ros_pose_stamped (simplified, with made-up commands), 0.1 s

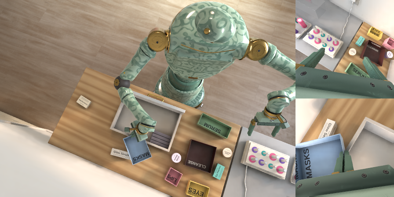R 549 -332 885, 23 -41 -88, -88 -48 -1, 2. L 482 323 1056, 64 4 -77, 8 -100 1, 110. Base. Camera 629 -227 2094, -25 -3 -97, -11 99 -1
right_pose: {position: {x: 0.5491, y: -0.3322, z: 0.8846}, orientation: {x: 0.833, y: -0.497, z: 0.213, w: 0.121}}
right_gripper: {position: 0.0021}
left_pose: {position: {x: 0.4820, y: 0.3234, z: 1.0559}, orientation: {x: -0.940, y: -0.037, z: -0.340, w: 0.009}}
left_gripper: {position: 0.1100}
base: {forward: 0.0000, left: 0.0000, turn_left: 0.000}

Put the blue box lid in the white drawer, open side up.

right_pose: {position: {x: 0.5168, y: -0.3375, z: 0.8841}, orientation: {x: 0.792, y: -0.560, z: 0.199, w: 0.140}}
right_gripper: {position: 0.0000}
left_pose: {position: {x: 0.4817, y: 0.3233, z: 1.0561}, orientation: {x: -0.940, y: -0.037, z: -0.340, w: 0.010}}
